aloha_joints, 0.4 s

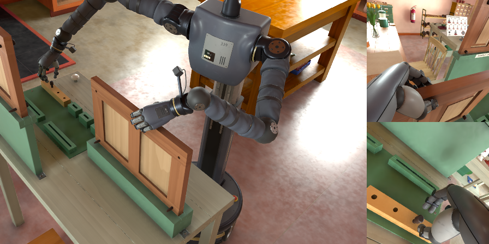R joints -28 101 -37 66 25 23 90, 346 -739 95, 0 0 -100, 97 -26 0, 31, tips 15 24 124, 23 70 125, 6 70 125, -10 41 66, -21 39 60. L joints 62 19 -41 90 69 -67 45, 599 -40 380, -19 -69 -70, -94 33 -6, 18, tips 17 -31 124, 21 -65 126, 4 -64 124, -13 -62 121, -27 -60 109. Torso joints 835. Base. Camera 1399 510 1194, -69 -33 -65, -51 86 10
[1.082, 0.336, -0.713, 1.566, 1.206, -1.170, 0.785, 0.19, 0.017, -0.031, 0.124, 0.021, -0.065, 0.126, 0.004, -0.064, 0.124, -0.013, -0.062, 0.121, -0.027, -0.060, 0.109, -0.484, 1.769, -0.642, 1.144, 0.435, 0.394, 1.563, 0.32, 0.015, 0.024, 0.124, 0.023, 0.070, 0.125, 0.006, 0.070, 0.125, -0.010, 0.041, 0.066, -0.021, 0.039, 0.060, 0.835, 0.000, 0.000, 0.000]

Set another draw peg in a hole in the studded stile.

[1.081, 0.334, -0.716, 1.563, 1.203, -1.171, 0.787, 0.04, 0.018, -0.062, 0.111, 0.021, -0.047, 0.120, 0.004, -0.053, 0.120, -0.012, -0.059, 0.120, -0.027, -0.058, 0.108, -0.573, 1.706, -0.513, 1.107, 0.346, 0.378, 1.598, 0.26, 0.015, 0.026, 0.124, 0.023, 0.069, 0.125, 0.006, 0.068, 0.125, -0.010, 0.039, 0.066, -0.020, 0.039, 0.059, 0.835, 0.000, 0.000, 0.000]
